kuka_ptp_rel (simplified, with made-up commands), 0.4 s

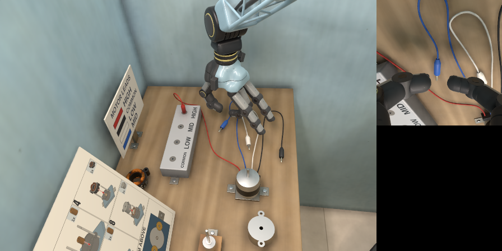R joints -23 71 -41 80 61 54 145, 833 11 53, -1 12 -99, -100 7 2, 21, tips 0 -23 158, 30 124 157, 0 21 160, -30 125 157. Torso joints 639. Camera 522 577 725, 42 -52 -74, -85 -50 -13

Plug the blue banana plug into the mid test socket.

PTP_REL {A1 0.24, A2 0.59, A3 0.37, A4 -0.37, A5 0.18, A6 -0.39, A7 -0.05}
GRIP(20.9)
